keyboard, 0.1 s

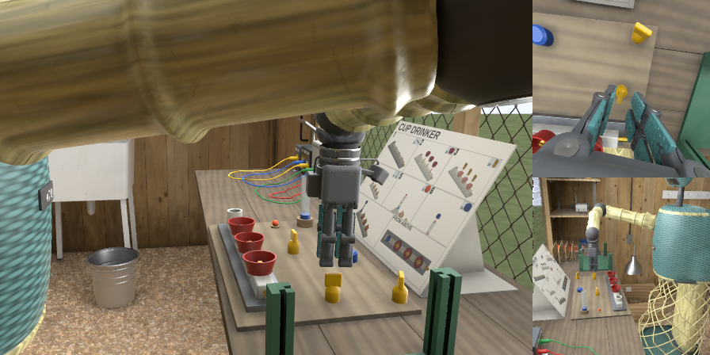R 115 279 723, -1 100 0, 1 0 -100, 27. Base. Camera 374, 0 21 98, 100 -1 0

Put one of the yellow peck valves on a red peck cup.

> f9 s1
